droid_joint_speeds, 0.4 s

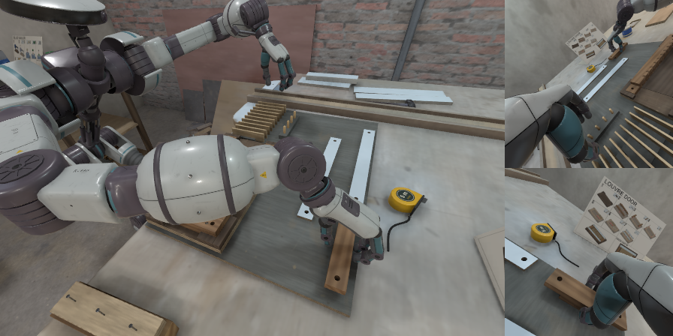R joints 127 28 -89 63 66 -61 40, 1041 -154 44, 0 0 -100, 100 2 0, 39, tips 21 26 153, 29 85 155, 5 86 154. L joints 148 77 -94 119 87 -68 25, 676 345 186, 0 1 -100, -94 33 0, 54, tips 21 -21 153, 29 -95 155, 6 -95 154. Torso joints 257. Base. Camera 1013 -480 525, -38 66 -65, 89 44 -8

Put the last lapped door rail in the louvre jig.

[0.00, 0.00, 0.00, 0.00, 0.00, 0.00, 0.00, 0.83, 0.005, 0.048, -0.009, 0.000, -0.029, -0.010, 0.002, -0.015, -0.004, 0.00, 0.00, 0.00, 0.00, 0.00, 0.00, 0.00, 0.54, 0.000, 0.000, 0.000, 0.000, 0.000, 0.000, 0.000, 0.000, 0.000, 0.000, 0.000, 0.000, 0.000]
